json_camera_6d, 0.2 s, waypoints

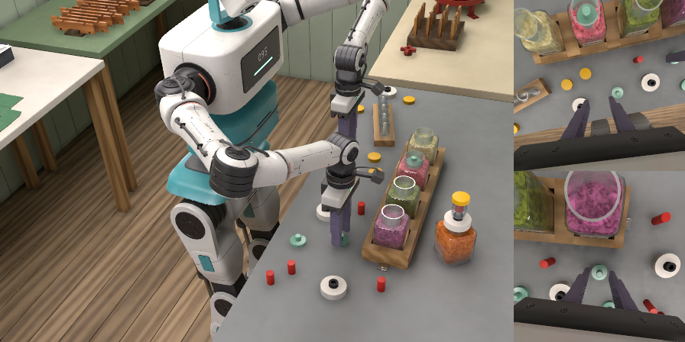R 207 155 1536, 7 79 60, -45 56 -69, 46. L 247 -74 1693, 8 79 60, -46 57 -69, 46. Base. Camera 1096, -8 -79 -61
{"right": {"position": [0.207, 0.155, 1.536], "rotation": [0.887, 0.222, -0.404, -0.455, 0.565, -0.689], "gripper": 0.046}, "left": {"position": [0.247, -0.074, 1.693], "rotation": [0.886, 0.223, -0.406, -0.457, 0.565, -0.686], "gripper": 0.046}, "base": [0.000, 0.000, 0.000]}

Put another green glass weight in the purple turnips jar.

{"right": {"position": [0.207, 0.156, 1.536], "rotation": [0.887, 0.222, -0.404, -0.455, 0.565, -0.689], "gripper": 0.006}, "left": {"position": [0.247, -0.074, 1.693], "rotation": [0.887, 0.224, -0.405, -0.456, 0.566, -0.687], "gripper": 0.046}, "base": [0.000, 0.000, 0.000]}
